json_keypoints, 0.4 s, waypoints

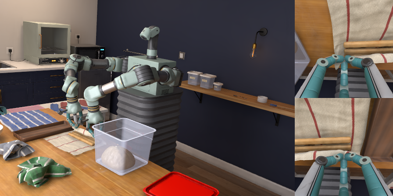R 524 -74 958, -17 0 -98, -44 -89 8, 1, tips 0 -9 146, 7 5 145, -6 3 144. L 514 112 956, -18 0 -98, 54 -84 -10, 2, tips 0 11 145, 8 -4 144, -7 -3 144. Base. Camera 1419 1318 1579, -70 -67 -25, -70 71 9
{"right": {"points": [545.1, -74.2, 1075.7, 528.8, -65.0, 956.7, 519.6, -83.5, 958.3], "thumb": [0.0, -9.3, 145.5], "index": [7.4, 4.8, 144.9], "middle": [-6.1, 3.3, 143.9]}, "left": {"points": [535.5, 111.4, 1074.4, 519.9, 102.5, 955.3, 508.1, 120.8, 957.4], "thumb": [0.0, 10.6, 145.1], "index": [7.6, -3.6, 144.1], "middle": [-7.2, -2.9, 144.5]}, "base": [0.0, 0.0, 0.000]}

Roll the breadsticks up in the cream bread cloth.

{"right": {"points": [569.9, -72.8, 1067.2, 547.8, -64.0, 949.1, 538.7, -82.5, 951.2], "thumb": [0.0, -6.6, 144.3], "index": [4.9, 2.6, 143.5], "middle": [-4.8, 2.6, 143.0]}, "left": {"points": [560.8, 112.7, 1066.4, 539.1, 104.9, 948.2, 528.4, 121.6, 950.7], "thumb": [0.0, 3.7, 141.6], "index": [-1.6, 1.1, 139.1], "middle": [2.7, 1.7, 138.8]}, "base": [-0.3, 0.0, 0.000]}
